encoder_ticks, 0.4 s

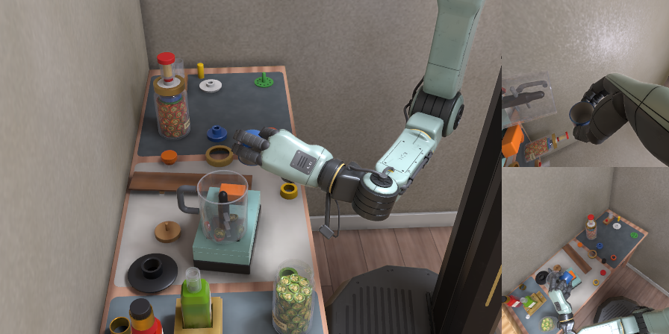R joints -65 -5 104 -97 -89 39, 456 195 253, 60 -72 -35, 70 27 66, 51, tips 19 20 148, 30 90 150, 8 90 150, -13 52 67. Torso joints 743. Base. Camera 337 1094 967, 11 -76 -64, -99 -13 -1
1305,1992,3230,946,1039,2494,51,19,20,148,30,90,150,8,90,150,-13,52,67,743,0,0,2048

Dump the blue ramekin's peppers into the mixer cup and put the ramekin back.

1280,1989,3248,990,934,2651,36,20,40,145,29,80,149,7,80,148,-13,52,67,743,0,0,2048
